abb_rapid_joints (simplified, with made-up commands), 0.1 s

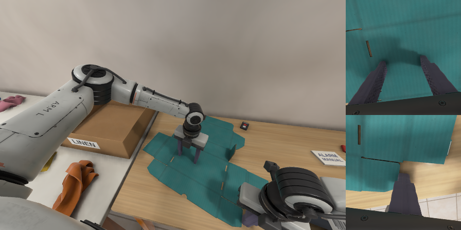R joints 97 44 -117 131 -100 70 -82, 315 -163 12, 0 0 -100, -17 -98 0, 0. L joints 98 19 -116 90 99 -67 58, 471 76 15, 0 0 -100, -17 -99 0, 69. Torso joints 310. Base. Camera 150 31 512, 74 28 -61, 36 -93 0
T_ROB_R: MoveAbsJ [97.3,43.5,-116.8,130.9,-100.5,70.4,-82.1], v10, fine, tool0;
T_ROB_R: g_MoveTo 0.0;
T_ROB_L: MoveAbsJ [98.4,18.8,-116.4,90.0,98.6,-66.5,57.8], v10, fine, tool0;
T_ROB_L: g_MoveTo 69.2;
Set_torso [310.2];
Set_base [0.0,0.0,0.0];

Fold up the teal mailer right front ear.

T_ROB_R: MoveAbsJ [97.7,43.5,-116.2,130.8,-99.5,70.6,-82.4], v30, fine, tool0;
T_ROB_R: g_MoveTo 0.4;
T_ROB_L: MoveAbsJ [97.7,18.7,-116.8,89.6,98.3,-66.2,57.5], v50, fine, tool0;
T_ROB_L: g_MoveTo 70.0;
Set_base [-0.2,0.0,0.0];
